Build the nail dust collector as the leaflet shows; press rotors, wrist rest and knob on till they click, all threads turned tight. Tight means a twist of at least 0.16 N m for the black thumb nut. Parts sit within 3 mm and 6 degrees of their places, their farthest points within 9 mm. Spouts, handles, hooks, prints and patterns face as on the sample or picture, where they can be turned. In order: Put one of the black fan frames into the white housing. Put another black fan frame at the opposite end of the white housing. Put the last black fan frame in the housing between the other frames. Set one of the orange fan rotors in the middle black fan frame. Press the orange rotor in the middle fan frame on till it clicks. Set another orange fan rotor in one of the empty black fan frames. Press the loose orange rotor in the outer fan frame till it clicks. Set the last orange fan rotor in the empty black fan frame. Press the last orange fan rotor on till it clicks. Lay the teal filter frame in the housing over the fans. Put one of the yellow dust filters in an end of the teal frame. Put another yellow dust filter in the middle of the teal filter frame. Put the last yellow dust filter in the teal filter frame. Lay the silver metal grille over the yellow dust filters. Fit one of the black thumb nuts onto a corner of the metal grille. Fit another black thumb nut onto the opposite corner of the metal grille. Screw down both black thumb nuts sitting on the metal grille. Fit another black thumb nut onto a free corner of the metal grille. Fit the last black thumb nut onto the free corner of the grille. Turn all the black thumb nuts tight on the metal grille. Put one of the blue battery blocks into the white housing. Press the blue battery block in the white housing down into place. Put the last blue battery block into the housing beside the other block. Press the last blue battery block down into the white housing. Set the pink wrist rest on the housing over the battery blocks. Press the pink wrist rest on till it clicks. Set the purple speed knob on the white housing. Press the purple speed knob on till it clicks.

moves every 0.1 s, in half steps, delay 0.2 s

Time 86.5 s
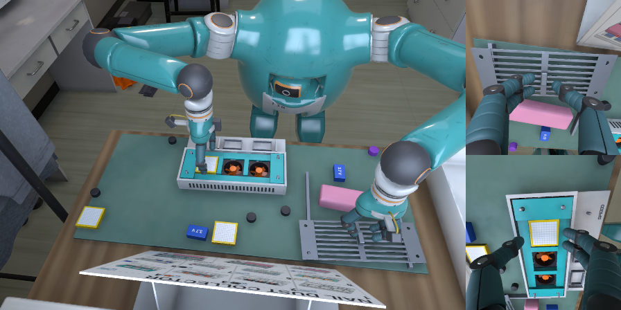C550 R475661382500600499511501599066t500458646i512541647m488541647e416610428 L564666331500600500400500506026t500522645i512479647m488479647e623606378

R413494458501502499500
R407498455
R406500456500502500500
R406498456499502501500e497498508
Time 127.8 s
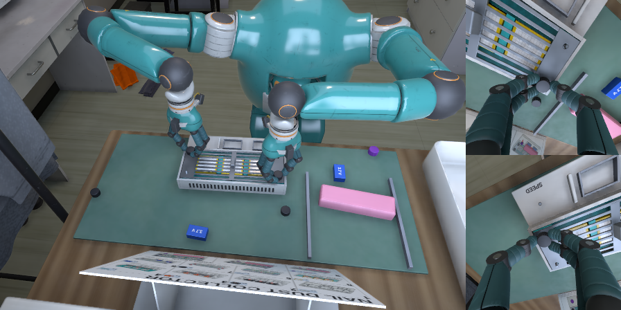C550 R465665392500600499590499456017t500482646i512516645m488516645e411605443 L522665371500600500594500535016t500519646i512485647m488486646e596610374

Rt500492499i500506501m500506501 Lt500508499m500491500
Rt500495500 Lt500504500i500494500m500494500
Rt500499500 Lm500498500
R500500500500498500500 L500500500500498500500
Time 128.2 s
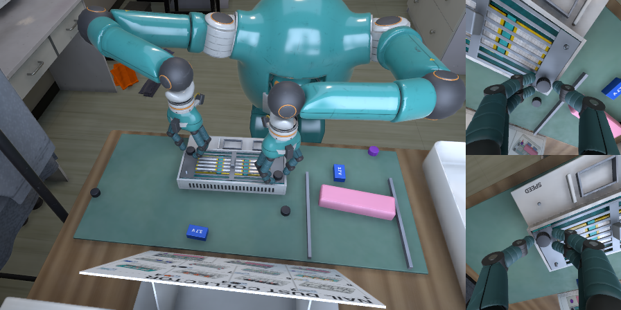C550 R465665392500600498590499456031t500474645i512523646m488523646e411605443 L521665371500600501594500535032t500526645i512477647m488476646e596610374

R500498500500484500500i500501500m500501500 L500500500500486500500
R500496500501466501500 L500498500500466500500
R500498500501434501500 L501498499500436500500
R500500500501406499500 L501500499500410500500
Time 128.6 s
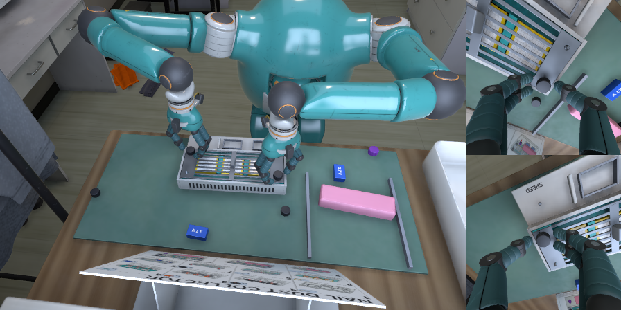C550 R465664392500600498593499463033t500474646i512524646m488524646e411605443 L521665371500600501591500542033t500526646i512476647m488475646e596609374

R499500501501396499500 L500500500499398499500
R497500500500394500500e501496501 L499500501499396499500
R500500500500392500500 L499500501500396500500
R500500500500390500500 L500500500499396501500
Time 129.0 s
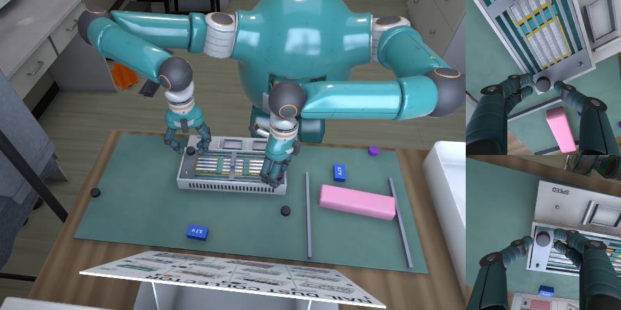C550 R465664392501600499595500531033t500474646i512524646m488524646e410605443 L522665371501600500544500590033t500526646i512476647m488475646e596607374

R500500500500392500500 L501500499500396500500e500478506
R500500500500392500500 L500500500500396500500
R500500500500392500500 L500498500500396500500
R500500500500392500500e503498497 L500500500500396500500
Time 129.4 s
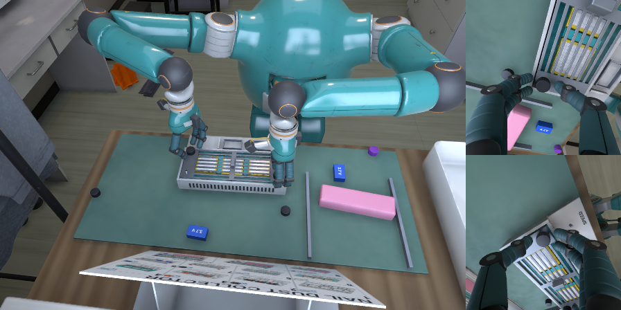C550 R465664392501600499541501591033t500474646i512524646m488524646e410606443 L522665371500600500467500594033t500526646i512476647m488475646e596603375

R500500500500392500500 L500500500500396500500
R500500500500392500500 L500500500499396499500
R500500500500392500500 L500500500499396499500
R500500500500392500500 L500500500500396500500e498480507
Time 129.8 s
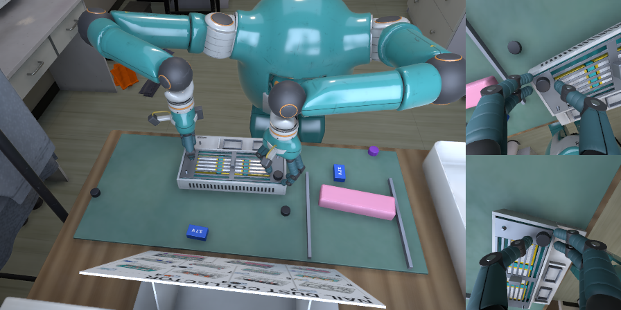C550 R465664392501600499461501592033t500474646i512524646m488524646e410606443 L522665371500600500409500542033t500526646i512476647m488475646e596600376

R500500500500392500500 L500500500500396500500
R500500500500392500500e501494501 L500498500500396500500
R500500500500392500500 L500500500500396500500
R500500500500392500500 L500500500500396500500e495476510
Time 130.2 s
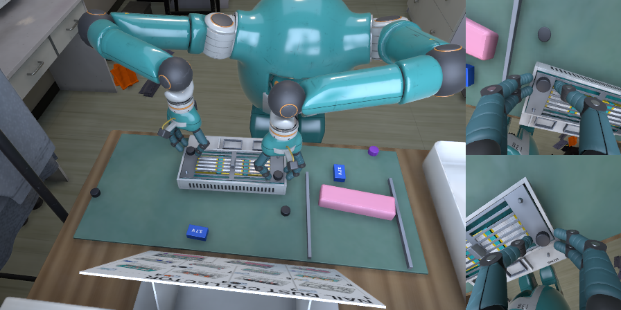C550 R465664392500600499406501535033t500474646i512524646m488524646e410606443 L522665371500600500406500466033t500526646i512476647m488475646e595596378

R500502500500392500500 L500500500500396500500
R500500500500392500500 L500498500500396500500
R500500500500392500500 L500500500500396500500
R500500500500392500500 L500500500500396500500
